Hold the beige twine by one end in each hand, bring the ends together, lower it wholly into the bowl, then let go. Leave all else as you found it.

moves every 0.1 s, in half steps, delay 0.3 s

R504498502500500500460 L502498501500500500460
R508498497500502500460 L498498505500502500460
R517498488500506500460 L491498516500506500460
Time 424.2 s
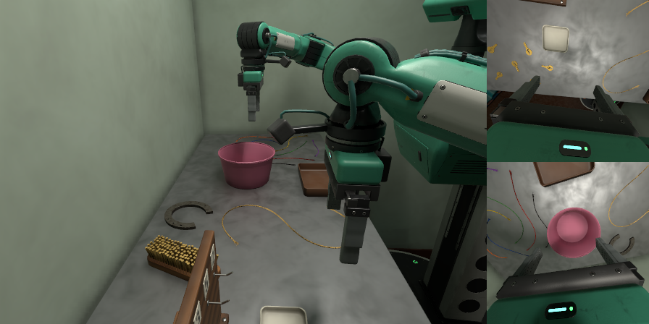C523 R509547457500600499484499401110e565505530 L534558330500600499515501599110e613531287

R531500470500514500460 L477498531500514500460
R547502453500522500469 L461500546500524500473e453456521
R564506437500530500500 L448502562499530502500
R573512426500534500500 L438508573500534500500
R578520419500536500500 L432512577502536501500
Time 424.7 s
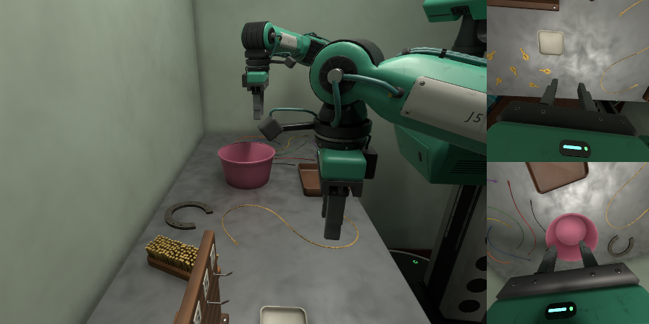C523 R513547452500600500477500403036e565505529 L531559335501600499522501597035e610527288

R580526420500536500500 L431516579502536501500
R578532421500536500500e497492448 L434522578501536503500
R577538423497534501500e498492446 L435528576501534503500
R575546426497532501500 L436534572501534503500
R572554429500532500500 L440540569501532503500e429488560
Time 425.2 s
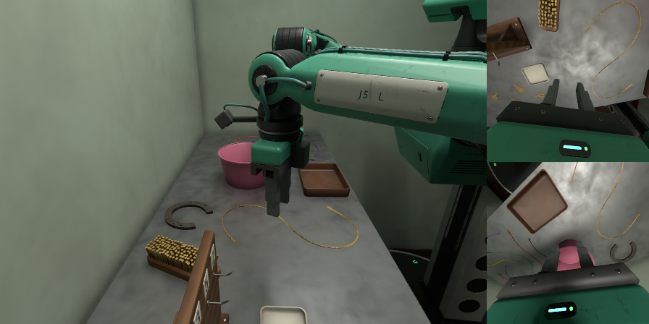C523 R532553431500600500448500415035e564502519 L513562354501600499552500585035e591514299

R566566433500530500500 L444548565501530503500e434496558
R560576440498528499500 L448554557501528503500
R551584451498526499500 L456562548501526503500
R540592461500524500500 L467568540499524502500
R530588472499516502500 L477566527499518502500
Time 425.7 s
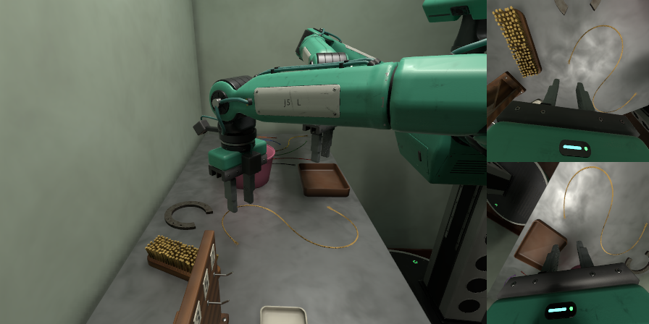C523 R550568412500600500425500433035e564501504 L497574372501600500575500567035e573509314

R518576484497508501500 L486556516e476522520
R510554493 L497540507e486514511
R504534500 L500526504e493510506
R504518502500500500500 L502512501502502501500
L502502501
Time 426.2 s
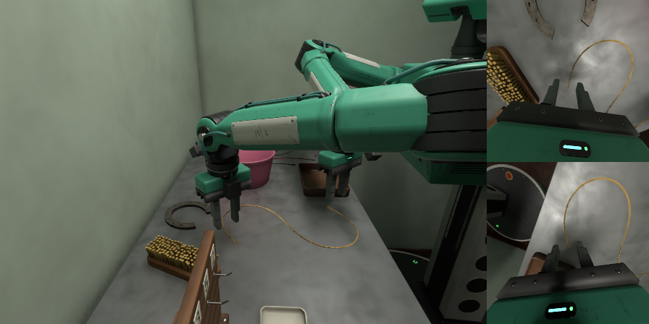C523 R558590403500600500416500446035e561510493 L489591380500600500584500554035e562515323

L502498501500500500500
hold
hold
hold
L504496502
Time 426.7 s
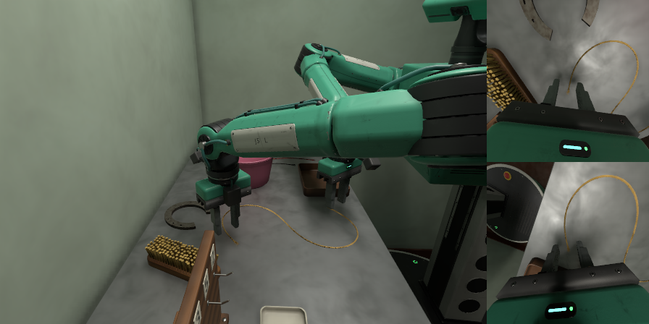C523 R558594403500600500416500446035e561512492 L489594380500600500584500554035e561516323

R504496502 L505494502
hold
hold
hold
R504500502 L502500501
R507506499 L507508499
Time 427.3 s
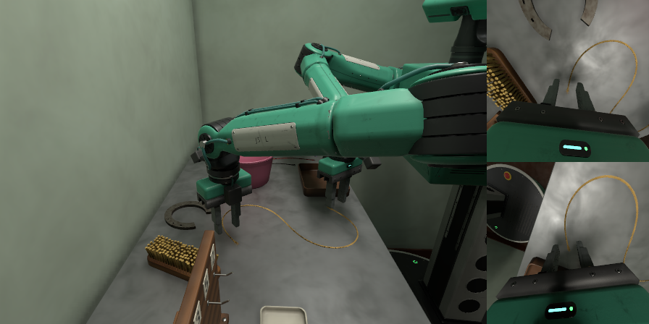C523 R559593403500600500416500446035e561512492 L490593380500600500584500554035e561516323

R509512495 L512516497
R510514493 L512520497
R507514494 L510520498
R505512498 L507516499
R504510500 L504514500
R504508502 L504510502
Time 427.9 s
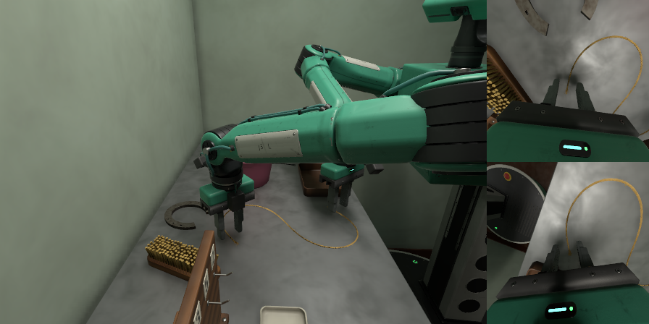C523 R560596402500600500416500446035e561513490 L491597379500600500584500554035e562517322

R502508501 L501508503
R502506501 L502508501
R502506501
R501506503 L502506501
hold
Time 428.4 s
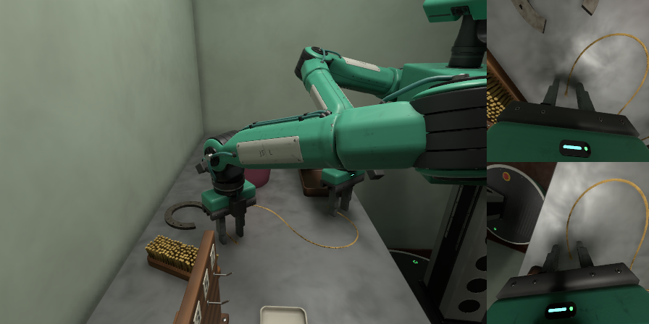C523 R560599402500600500416500446035e560515489 L492600379500600500584500554035e562519322

hold
R499504502500500500465 L502504501500500500465
L502502501
R501502503
R502500501 L501500503
R502498501 L501498503
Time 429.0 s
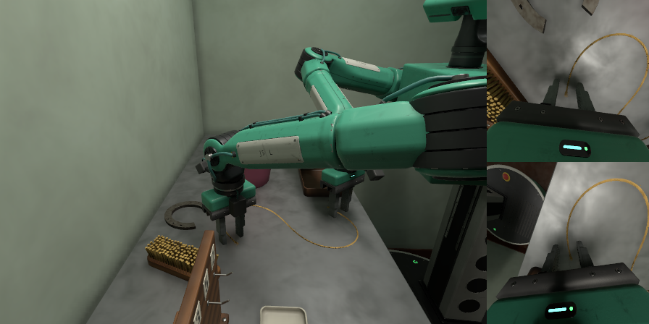C523 R560600402500600500416500446035e560516489 L492600379500600500584500554027e562519322

hold
R502498501
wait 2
R502486501 L501486503
R501470503500502500500 L504470502502500501500
R495444511499506502500 L507442499502492501500
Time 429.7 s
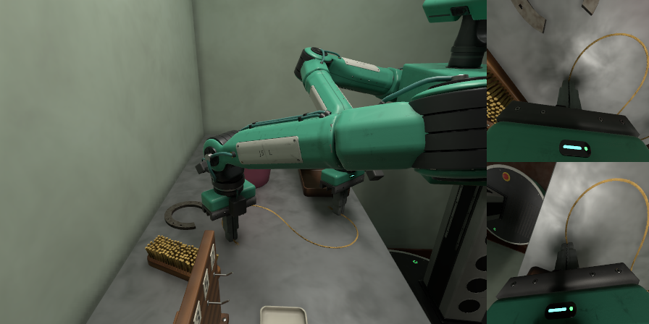C523 R560600402500600500416500446001e560515489 L492600379500600500584500554001e562519322

R488422521496512505500 L511420494504482500500e518472489
R474404532493518506500 L518402495507472499500e524466485
R465396539490524507500 L524394496508464497500e528468482
R458394540488528508500 L529394498509458495500e531470481
R452394538486530507500 L532394501511454496500e533472480
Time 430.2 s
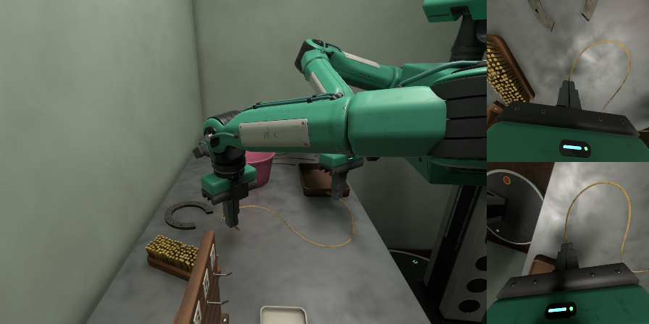C523 R558587404498600498413497451001e561509494 L493587378500600502579499561001e565515320

R446394532484532506500 L537394506512452497500e535472481
R444394527484534506500 L542394510512448497500e537472482
R445394519482534505500 L544392514512446497500e537474482
R444392512479534502500 L548390515515444496500e536474483
R446392502478536499500 L549390518518444495500e537472486
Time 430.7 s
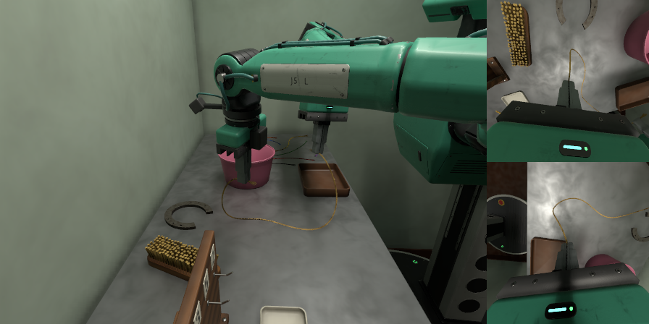C523 R545559414490599487403487477001e566496510 L501559378499599512548490587001e574507314

R450392495479536497500 L547390521518442495500e535472492
R455390488479536497500 L542390528518442495500e529468498
R459388488478536495500 L538388537518444495500e524462506
R463394499480534491500 L529392553519446493500e513454519
R465402515483530490500 L520400568519448493500e505446533
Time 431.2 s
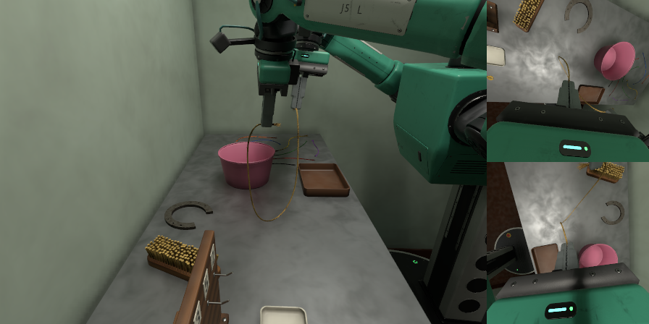C523 R530530415484595473402487512001e571488516 L513530382493597525498475597001e585499309

R465416534485528489500 L507416587516450494500
R465432552487528490500 L500432601513454495500
R468454571492526490500 L491452612511458496500e479440572
R468472584494524489500 L486470619509462495500e474442581
R469486593496520489500 L481486619507468494500e470450585
